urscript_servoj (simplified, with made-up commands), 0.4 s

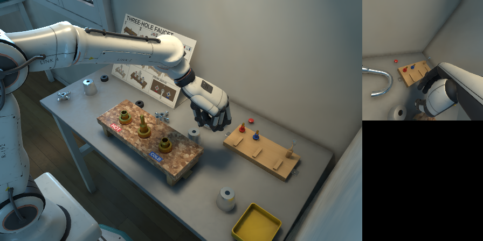R joints 7 11 104 -56 59 63, 628 -166 136, -1 0 -100, 45 -89 -1, 27, tips 21 43 177, 34 90 178, 9 91 178, -14 58 93, -30 56 85. Torso joints 392. Base. Camera 86 -519 777, 54 47 -70, 66 -76 -1
servoj([0.1166, 0.1989, 1.8202, -0.9816, 1.0266, 1.1051])
rq_move(205)
set_thumb([0.021, 0.043, 0.177])
set_index([0.034, 0.090, 0.178])
set_middle([0.009, 0.091, 0.178])
set_ring([-0.014, 0.058, 0.093])
set_little([-0.030, 0.056, 0.085])
set_torso([0.392])
set_base([0.000, 0.000, 0.0000])

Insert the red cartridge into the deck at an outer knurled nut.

servoj([0.2141, 0.2943, 1.7136, -0.7675, 0.7578, 0.7667])
rq_move(206)
set_index([0.034, 0.091, 0.178])
set_middle([0.009, 0.091, 0.177])
set_little([-0.029, 0.056, 0.085])
set_base([0.000, 0.000, 0.0003])
